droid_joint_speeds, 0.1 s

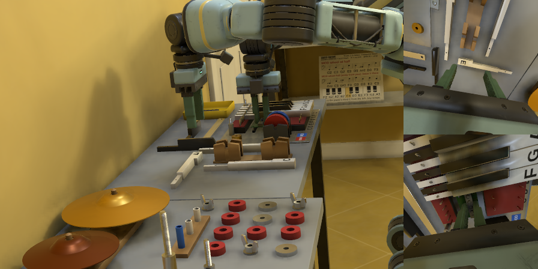R joints 130 9 -100 95 -84 80 -6, 468 24 28, 1 0 -100, -100 -1 -1, 13. L joints 145 46 -111 90 -75 85 41, 570 296 106, 1 0 -100, -1 100 0, 62. Torso joints 317. Base. Camera 146 1732 468, 27 -93 -26, -96 -25 -11

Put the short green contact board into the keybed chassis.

[-0.03, 0.02, -0.03, 0.02, -0.04, -0.03, 0.00, 0.92, 0.00, 0.00, 0.00, 0.00, 0.00, 0.00, 0.00, 0.44, 0.000, 0.000, 0.000, 0.00]
